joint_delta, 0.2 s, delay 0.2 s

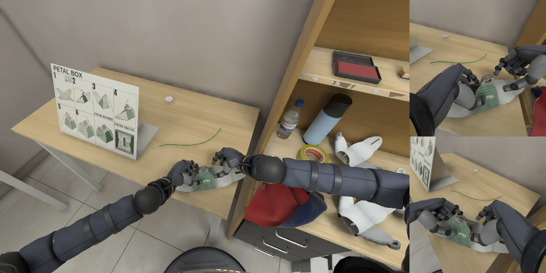R joints 44 51 -82 122 18 -44 93, 429 -59 75, -5 53 -85, 99 10 0, 21, tips 15 22 125, 15 73 125, 6 43 73, -10 40 65, -21 39 59. L joints 13 37 -59 116 -5 -40 100, 422 4 45, 11 -71 -70, -99 -11 -4, 21, tips 16 -22 124, 15 -73 125, 7 -43 64, -10 -41 57, -22 -41 52. Torso joints 747. Base. Head -3 52. Camera 125 -4 652, 62 -3 -79, -5 -100 0

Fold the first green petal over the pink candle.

R489467525508506502527493t500506500i500494500m500500500r500501500l501500500 L500500500499500500500499t500499500i501501501m500499501r500500500l501500501 B500500500 E499500
